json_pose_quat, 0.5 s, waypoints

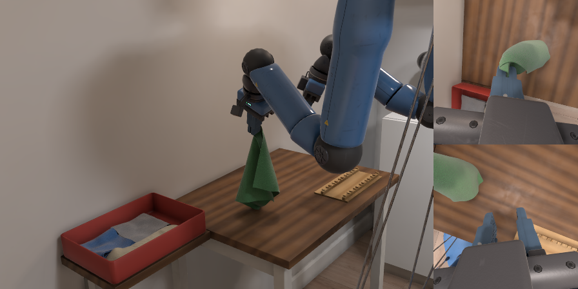R 471 -133 273, 37 20 -91, 55 -83 4, 31. L 492 52 280, 35 -31 -88, -93 1 -37, 2. Base. Camera -380 1066 702, 67 -66 -33, -72 -70 -5
{"right": {"position": [0.471, -0.133, 0.273], "rotation": [0.043, -0.934, -0.286, -0.211], "gripper": 0.031}, "left": {"position": [0.492, 0.052, 0.280], "rotation": [0.023, -0.662, 0.709, -0.240], "gripper": 0.002}, "base": [0.000, 0.000, 0.000]}

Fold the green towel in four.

{"right": {"position": [0.471, -0.135, 0.273], "rotation": [0.043, -0.934, -0.285, -0.210]}, "left": {"position": [0.492, 0.052, 0.279], "gripper": 0.000}}
